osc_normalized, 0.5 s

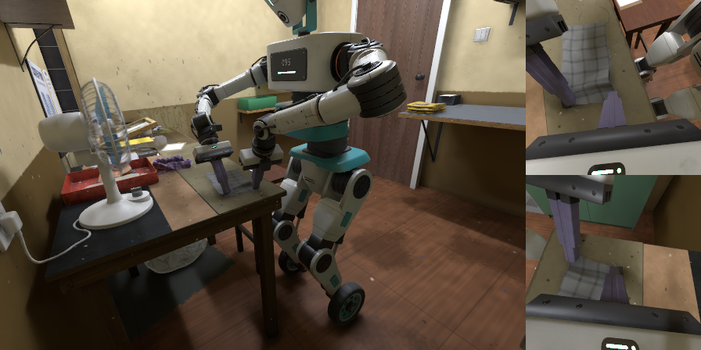R 426 18 771, -1 57 -82, 100 1 0, 0. L 327 45 769, -6 -48 -88, -99 14 -1, 0. Base. Camera 707 748 1134, -47 -80 -38, -85 53 -6

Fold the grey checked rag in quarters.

[0.000, -0.006, 0.048, -0.007, 0.007, -0.003, 0.38, 0.002, 0.007, 0.035, 0.000, 0.000, 0.000, 0.95, 0.000, 0.000, 0.000]
